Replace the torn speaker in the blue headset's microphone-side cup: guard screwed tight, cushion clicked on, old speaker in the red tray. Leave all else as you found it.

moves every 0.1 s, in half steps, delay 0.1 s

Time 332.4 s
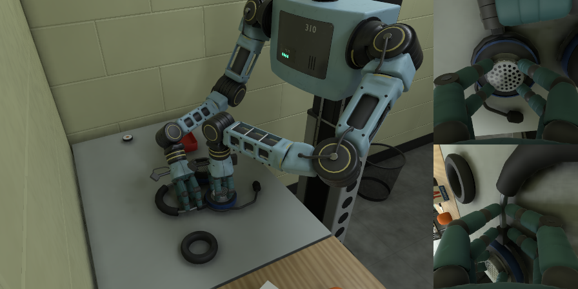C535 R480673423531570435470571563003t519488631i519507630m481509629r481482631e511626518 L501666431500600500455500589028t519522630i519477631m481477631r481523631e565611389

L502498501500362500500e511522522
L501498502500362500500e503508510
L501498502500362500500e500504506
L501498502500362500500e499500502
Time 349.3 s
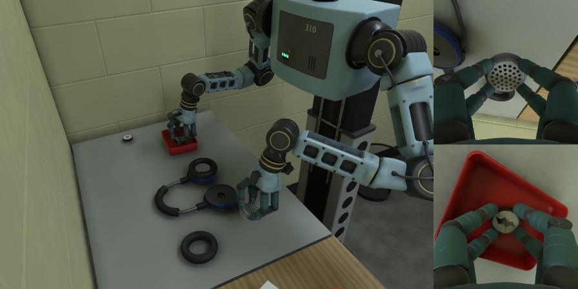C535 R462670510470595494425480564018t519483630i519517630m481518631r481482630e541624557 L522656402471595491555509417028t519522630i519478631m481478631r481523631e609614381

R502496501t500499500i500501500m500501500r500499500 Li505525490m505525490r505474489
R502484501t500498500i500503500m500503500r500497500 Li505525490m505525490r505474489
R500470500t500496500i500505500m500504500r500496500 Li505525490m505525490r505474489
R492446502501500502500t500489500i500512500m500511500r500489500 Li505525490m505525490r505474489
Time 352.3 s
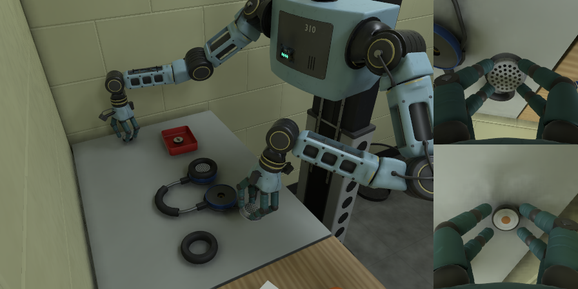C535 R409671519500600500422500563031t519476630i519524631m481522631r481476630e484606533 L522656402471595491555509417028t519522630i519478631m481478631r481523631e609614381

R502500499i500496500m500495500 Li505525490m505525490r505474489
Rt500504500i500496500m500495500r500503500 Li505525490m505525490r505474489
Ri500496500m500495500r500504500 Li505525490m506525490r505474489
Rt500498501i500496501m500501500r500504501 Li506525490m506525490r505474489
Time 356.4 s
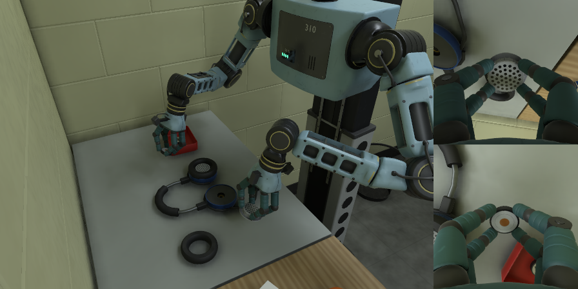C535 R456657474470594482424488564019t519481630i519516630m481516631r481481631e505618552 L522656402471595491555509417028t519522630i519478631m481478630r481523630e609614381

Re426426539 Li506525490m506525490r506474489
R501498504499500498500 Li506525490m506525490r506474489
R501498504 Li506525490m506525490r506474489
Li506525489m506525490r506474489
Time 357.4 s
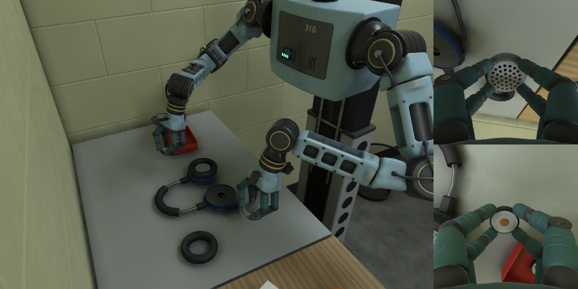C535 R456657474471594482424489564019t519481630i519516630m481516631r481481631e496609556 L522656402471595491555509417028t519522630i519478630m481478630r481523630e609614381

R541500463501500498500 Li506525489m506525490r506474489
R557500447e498524452 Li506525489m506525490r506474489
R575500430505500494500 Li506525489m506525490r506474489
R586498418506500492500t500504499i500495499m500491497r500508497 Li506525489m506525490r506474489
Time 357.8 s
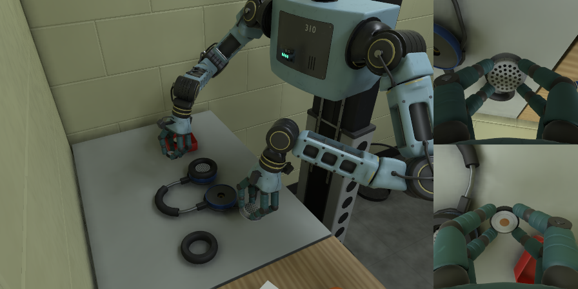C535 R463657468472594483424490564019t519481630i519516630m481516631r481481631e496612552 L522656402471595491555509417028t519522630i519478630m481478630r481523630e609614381

R593498412509500487500 Li506525489m506525490r506474489
R596496409509500483500 Li506525489m506525490r506474489
R596496409511500480500 Li506525489m506525490r506474489
R595496407512500478500e517516380 Li506525489m506525490r506474489
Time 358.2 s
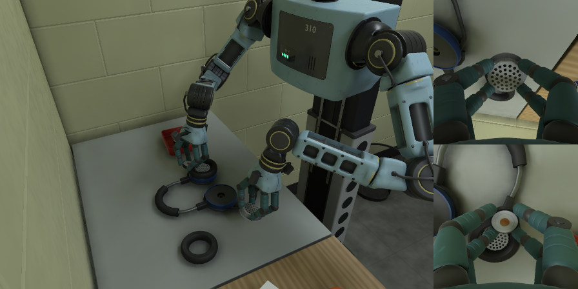C535 R480657451481597488424493564020t519481630i519517631m481516631r481481630e498619532 L522656402471595491555509417028t519522630i519478630m481478630r481523630e609614381

R595498407514498477500e520508377 Li506525489m506525490r506474489
R592500410513498475500e525500380 Li506525489m506525490r506474489
R582514424514500477500e529498400 Li506525489m506525490r506474489
R566528441511500480500 Li506525489m506525490r506474489
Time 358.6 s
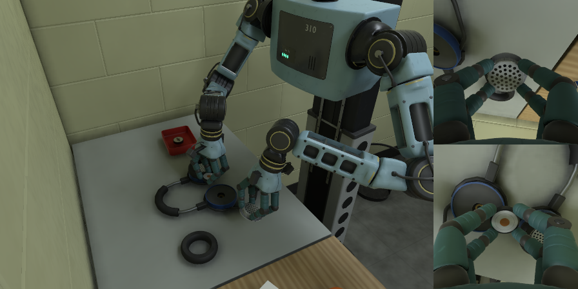C535 R496657435495600497423498563020t519481630i519517631m481516631r481481630e502620511 L522656402471595491555509417028t519522630i519478630m481478630r481523630e609614381

R540538465 Li506525489m506525490r506474489
R518534484 Li506525489m506525490r506474489
R506522498 Li506525489m506525490r506474489
Li506525489m506525490r506474489
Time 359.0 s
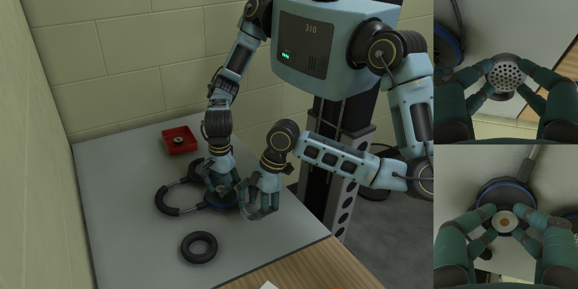C535 R501663430500600500423500563020t519481630i519517631m481516631r481481630e505620506 L522656402471595491555509417028t519522630i519478630m481478630r481523630e609614381

Li506525489m506525490r506474489
Li506525489m506525490r506474489
Li506525489m506525490r506474489
Li506525489m506525490r506474489
Li506525489m506525490r506474489
Li506525489m506525490r506474489
R499498504 Li506525489m506525490r506474489
Li506525489m506525490r506474489
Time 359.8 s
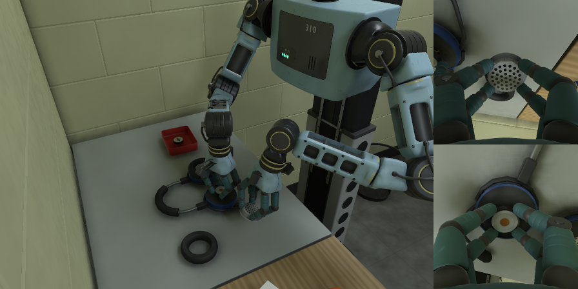C535 R501664431500600500423500563020t519481630i519517631m481516631r481481630e505620507 L522656402471595492555509417028t519522630i519478630m481478630r481523630e609614381

Li506525489m506525490r506474489
Li506525489m506525490r506474489
Rr499507498 Li506525489m506525490r506474489
Li506525489m506525490r506474489
Li506525489m506525490r506474489
R501502504 Li506525489m506525490r506474489
R501504504 Li506525489m506525490r506474489
R501508504 Li506525489m506525490r506474489
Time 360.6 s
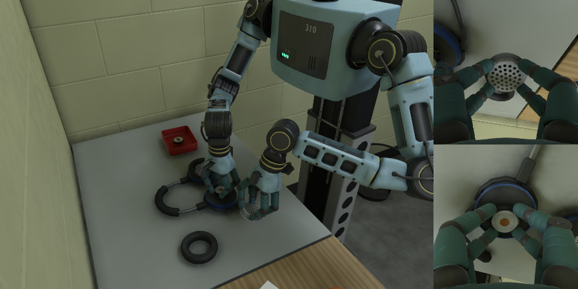C535 R501664431500600500423500563020t519481630i519517631m481516631r481481630e505621507 L522656402471595492555509417028t519522630i519478630m481478630r481523630e609614381

R501512504 Li506525489m506525490r506474489
R501514504 Li506525489m506525490r506474489
R501514504 Li506525489m506525490r506474489
R501512502 Li506525489m506525490r506474489
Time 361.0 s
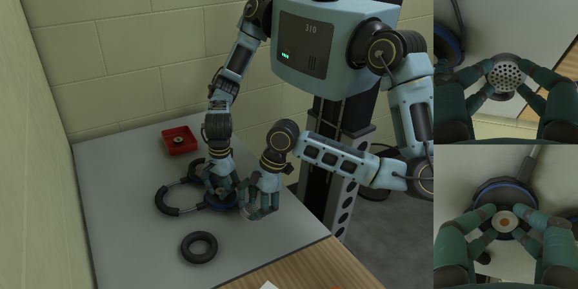C535 R501666431500600500423500563020t519481630i519517631m481516631r481481630e506621507 L522656402471595492555509417028t519522630i519478630m481478630r481523630e609614381

Li506525489m506525490r506474489
R501502502 Li506525489m506525490r506474489
R501500502500500500500 Li506525489m506525490r506474489
Li506525489m506525490r506474489
Li506525489m506525490r506474489
Rt500503500i500496499m500493498r500505499 Li506525489m506525490r506474489
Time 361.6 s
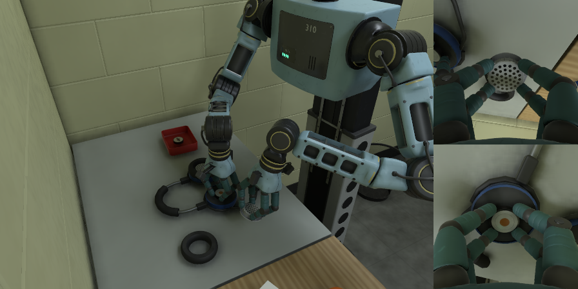C535 R501667431500600500423500563020t519481630i519517631m481516631r481481630e506621507 L522656402471595492555509417028t519522630i519478630m481478630r481523630e609614381

Rt500501500i500499500m500498499r500502500 Li506525489m506525490r506474489
R501496502t500499500i500501500m500501500r500499500 Li506525489m506525490r506474489
R501486502t500497500i500503500m500503500r500497500 Li506525489m507525490r506474489
R499474502i500503500m500503500 Li506525489m507525490r506474489
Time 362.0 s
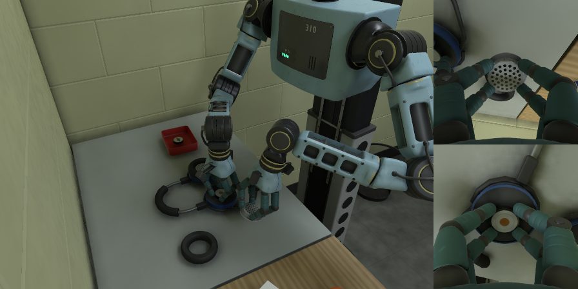C535 R501667431500600500423500563022t519480631i519518631m481517631r481480631e506621507 L522656402471595492555509417028t519522630i519478630m481478630r481523630e609614381

R488464502490504495500 Li506525489m507525490r506474489
R473462502481508491500i500504500m500504500 Li506525489m507525490r506474489
R454472501473512485500m500504500 Li506525489m507525490r506474489
R438484504467516481500t500499500r500499500 Li506525489m507525490r506474489
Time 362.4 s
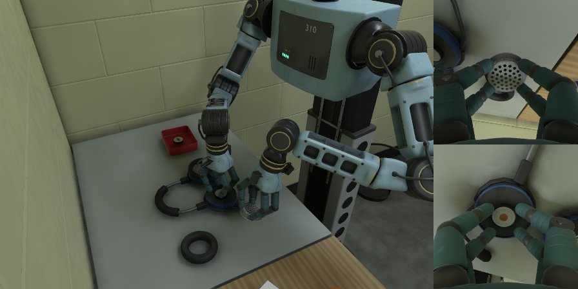C535 R498661431503600493424507565027t519478631i519521631m481521631r481478631e504621510 L522656402471595492555510417028t519522630i519478630m481478630r481523630e609614381

R430494502464518477500 Li506525489m507525490r506474489
R428498503462518478500i500501500m500501500 Li507525489m507525490r506474489
R427500501462518478500 Li507525489m507525490r506474489
R431504500462518476500e496502535 Li507525489m507525490r506474489
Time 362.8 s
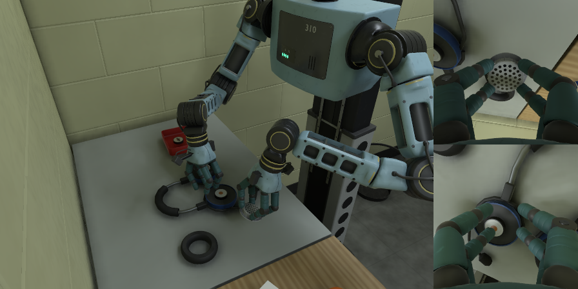C535 R487660430514595472433530568030t519477631i519523631m481523631r481477631e503622518 L522656402471595492555509417028t519522630i519478630m481478630r481523630e609614381

R444514496463518475500 Li507525489m507525490r506474489
R464526490463518473500 Li507525489m507525490r506474489
R485534486465516473500 Li507525489m507525490r506474489
R499536484467516472500 Li507525489m507525490r507474489
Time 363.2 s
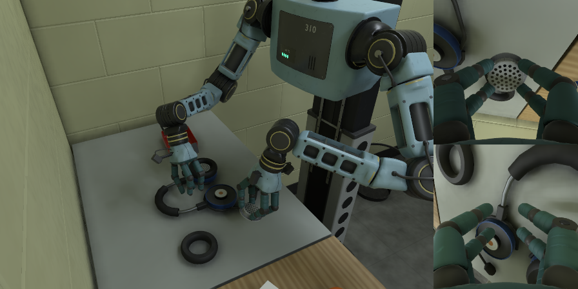C535 R478662429524584451447554566030t519477631i519523631m481523631r481477631e505623521 L522656402471595491555509417028t519522630i519478630m481478630r481523630e609614381

R509538481474518474500 Li507525489m507525490r507474489
R511536482484520475500 Li507525489m507525490r507474489
R511530482494518481500 Li507525489m507525490r507474489
R509520487500514485500 Li507525489m507525490r507474489
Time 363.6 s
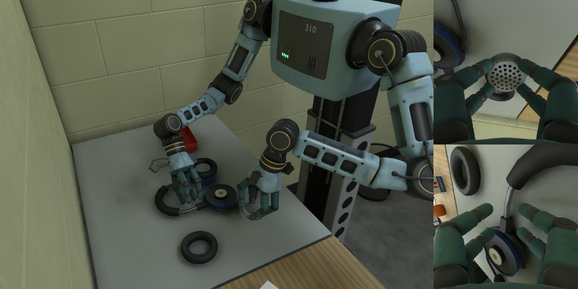C535 R479668425530572438461569561030t519477631i519523631m481523631r481477631e509625521 L522656402471595491555509417028t519522630i519478630m481478630r481523630e609614381

R506510492 Li507525489m507525490r507474489
R504504499501504498500 Li507525489m507525490r507474489
Li507525489m507525490r507474489
Ri500502501m500502501 Li507525489m507525490r507474489
